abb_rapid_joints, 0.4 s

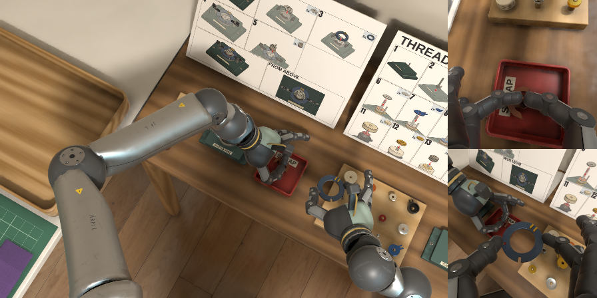R joints 7 -2 -20 126 -61 -78 143, 506 40 165, 64 42 -65, 55 -83 1, 51, tips 0 -35 145, 23 78 145, 0 34 146, -23 78 145. L joints 60 48 -78 86 -55 9 120, 562 153 19, 7 -59 -80, -100 1 -10, 0, tips 0 11 129, 23 -82 143, 0 -7 131, -23 -83 143. Torso joints 746. Camera 158 120 1271, 29 14 -95, 40 -91 -1
T_ROB_R: MoveAbsJ [7.1,-1.8,-20.3,126.4,-61.5,-78.2,142.6], vmax, fine, tool0;
T_ROB_R: g_MoveTo 51.4;
T_ROB_R: Set_thumb [0.0,-35.3,144.9];
T_ROB_R: Set_index [23.0,77.6,144.8];
T_ROB_R: Set_middle [0.0,33.7,146.5];
T_ROB_R: Set_ring [-23.0,77.7,145.4];
T_ROB_L: MoveAbsJ [60.5,47.7,-77.8,86.3,-54.5,9.3,120.0], vmax, fine, tool0;
T_ROB_L: g_MoveTo 0.0;
T_ROB_L: Set_thumb [0.0,10.7,129.0];
T_ROB_L: Set_index [23.0,-82.1,143.0];
T_ROB_L: Set_middle [0.0,-7.1,130.9];
T_ROB_L: Set_ring [-23.0,-82.8,142.7];
Set_torso [745.7];

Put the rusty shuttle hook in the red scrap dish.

T_ROB_R: g_MoveTo 36.8;
T_ROB_R: Set_thumb [0.0,-23.8,142.8];
T_ROB_R: Set_index [23.0,77.9,144.8];
T_ROB_R: Set_middle [0.0,16.3,143.1];
T_ROB_R: Set_ring [-23.0,78.4,145.0];
T_ROB_L: MoveAbsJ [60.4,47.9,-77.7,86.6,-54.5,9.2,120.0], vmax, fine, tool0;
T_ROB_L: g_MoveTo 3.2;
T_ROB_L: Set_thumb [0.0,12.5,129.2];
T_ROB_L: Set_index [23.0,-82.9,142.9];
T_ROB_L: Set_middle [0.0,-7.8,130.8];
T_ROB_L: Set_ring [-23.0,-83.2,142.5];
